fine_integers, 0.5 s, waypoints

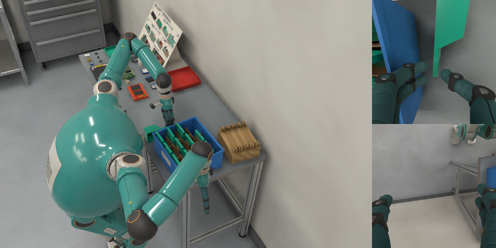R 299 -381 1042, -1 0 -100, 0 100 0, 126, tips 0 -75 146, 12 74 147, -12 74 147. L 350 182 885, -1 -14 -99, -7 99 -14, 19, tips 0 19 145, 12 -18 147, -12 -17 147. Base. Camera -25 -1133 2201, 24 67 -70, 94 -34 0
29944,-38119,104234,39,-31344,-64,12610,0,-7490,14558,1151,7365,14673,-1151,7365,14673,35034,18234,88527,1110,-31179,2261,1945,0,1885,14534,1151,-1806,14690,-1152,-1733,14658,0,0,0

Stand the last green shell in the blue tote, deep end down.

29928,-38116,104231,40,-31342,-60,12610,0,-7487,14559,1152,7360,14675,-1151,7360,14675,34911,18296,81438,1076,-31205,2259,1940,0,1894,14532,1151,-1797,14695,-1152,-1680,14671,-1,14,5
